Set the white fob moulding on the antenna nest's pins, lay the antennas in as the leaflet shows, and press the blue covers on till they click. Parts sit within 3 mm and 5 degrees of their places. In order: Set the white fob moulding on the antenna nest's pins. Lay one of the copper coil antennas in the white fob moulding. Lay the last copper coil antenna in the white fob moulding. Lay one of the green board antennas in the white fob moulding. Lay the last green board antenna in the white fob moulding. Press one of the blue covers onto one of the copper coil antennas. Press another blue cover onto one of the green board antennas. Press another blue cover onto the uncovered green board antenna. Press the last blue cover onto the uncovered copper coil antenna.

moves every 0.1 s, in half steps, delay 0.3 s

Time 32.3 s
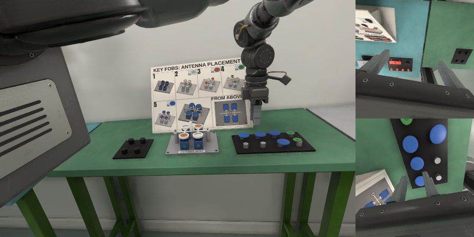C521 R562572401500600500487500401036e558477345 L362505453500600500596500472110e331430399

R557524487501500498500
R529518493
R510506498
hold
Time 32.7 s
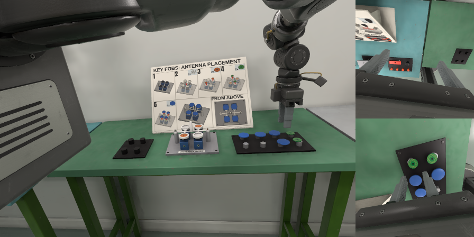C521 R585576396499600500487500401036e559484345 L362505453500600500596500472110e331430399

hold
hold
hold
R499510502
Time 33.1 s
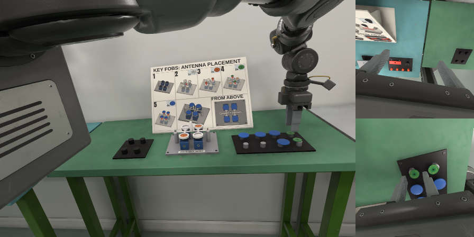C521 R588577395500600500487500401036e559484345 L362505453500600500596500472110e331430399

R499520502
R499526502
R499524502
R500514500
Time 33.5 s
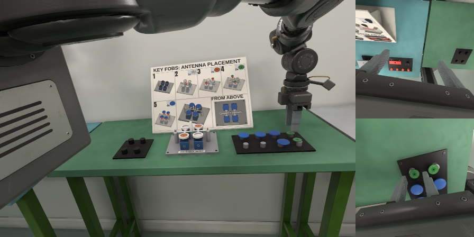C521 R588578395500600500487500401036e559485345 L362505453500600500596500472110e331430399

R500504500
hold
hold
R500500500500500500483
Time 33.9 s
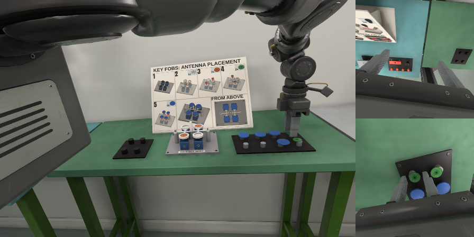C521 R587583396500600500487500401036e558488346 L362505453500600500596500472110e331430399

hold
hold
hold
R498496499
R493484501
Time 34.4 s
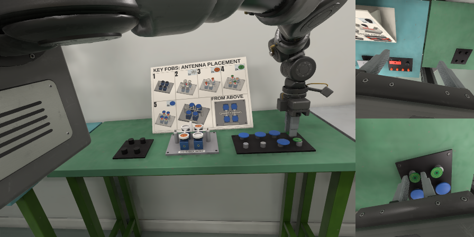C521 R587583396500600500487500401024e558488346 L362505453500600500596500472110e331430399

R480468503500500500494
R452462509
R424466514
R408472519
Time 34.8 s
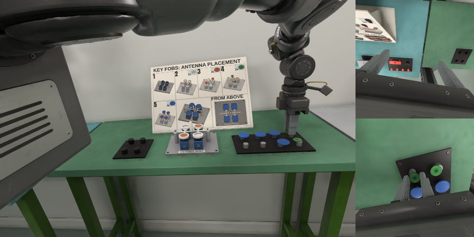C521 R586581396500600500487500401024e558487346 L362505453500600500596500472110e331430399

R401476520
R397478522
R398478521
R400476522
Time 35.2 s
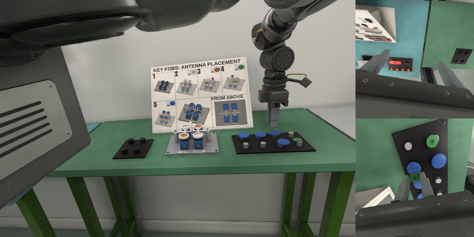C521 R570574399501600500487500401024e560481343 L362505453500600500596500472110e331430399

R400476522
R398476521e471476532
R398478521e464468538
R401478520e461474538
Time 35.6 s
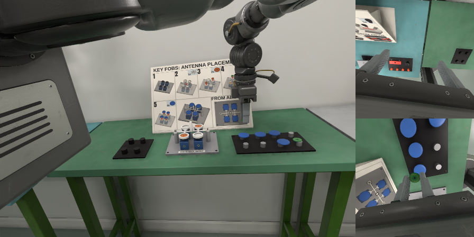C521 R549569404501600500487500401024e557479347 L362505453500600500596500472110e331430399

R401478520e455480542
R399478519e447472544
R398480521e442476546
R401492520e443492544
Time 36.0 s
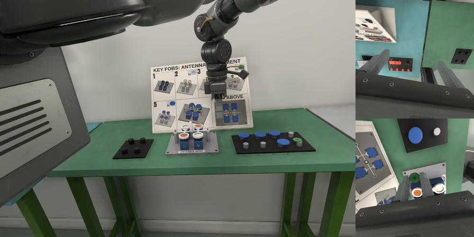C521 R527564409500600500487500401024e550473355 L362505453500600500596500472110e331430399

R408508519e447506540
R433538514
R464560508
R487558502
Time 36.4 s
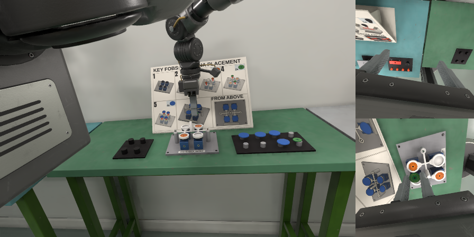C521 R506562413501600500487500401024e538469364 L362505453500600500596500472110e331430399

R497538501
R500518500
hold
hold
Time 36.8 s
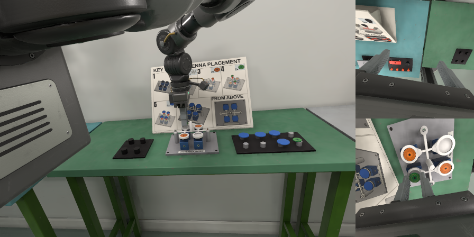C521 R499572415500600500487500401024e531476370 L362505454500600500596500472110e331430399

hold
R501500498500500500514
R501500498500500500512
hold
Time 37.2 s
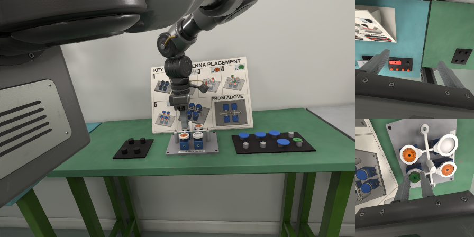C521 R499574415500600500487500401024e531478370 L362505453500600500596500472110e331430399

hold
R500496500
R500480500
R503460499
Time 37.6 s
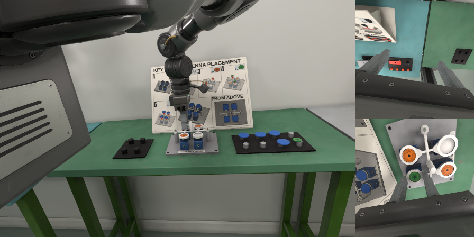C521 R499574415500600500487500401036e531478370 L362505453500600500596500472110e331430399

R508434498
R517420493
R545434483e536450467
R575466474e549470458
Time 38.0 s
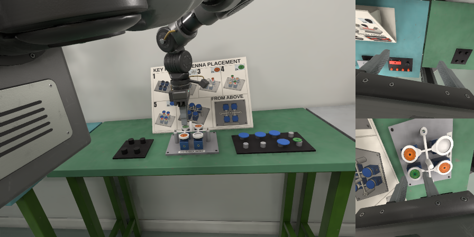C521 R499568415500600500487500401036e532475369 L362505454500600500596500472110e331430399

R594496468e560490451
R597516466
R597522466
R595524467
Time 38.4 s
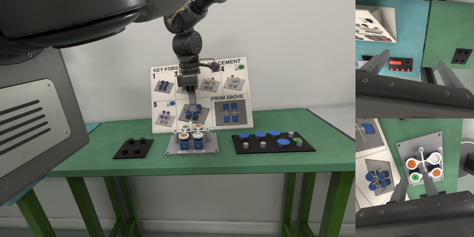C521 R513557410500600500487500401036e542466360 L362505453500600500596500472110e331430399

R595522467
R595522467
R596522465
R596524465e532506456
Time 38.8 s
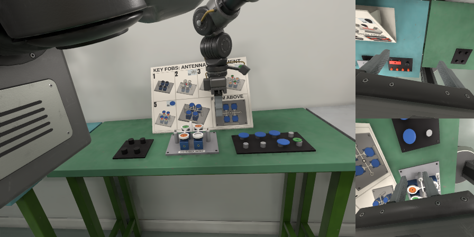C521 R531561403500600500487500401036e551469352 L362505453500600500596500472110e331430399

R596524465
R597522468
R597522468
R595522467
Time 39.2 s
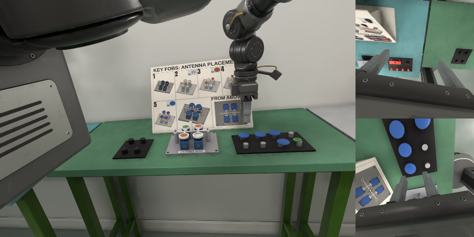C521 R552566396500600500487500401036e560471342 L362505453500600500596500472110e331430399

R595524467e520528470
R591524469
R570530474
R548530482
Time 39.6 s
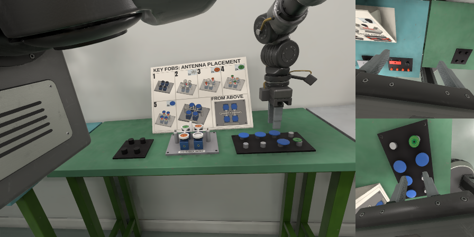C521 R572571389500600500487500401036e565475334 L362505453500600500596500472110e331430399

R524518493
hold
R498500499
hold
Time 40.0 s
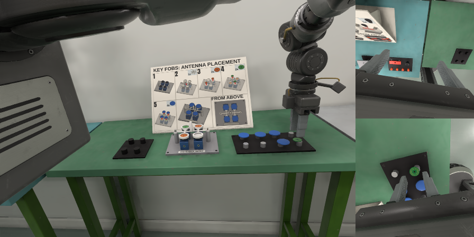C521 R586577384500600500487500401036e567480331 L362505453500600500596500472110e330430400

R500502500
R500510500
R500520500
R500526500
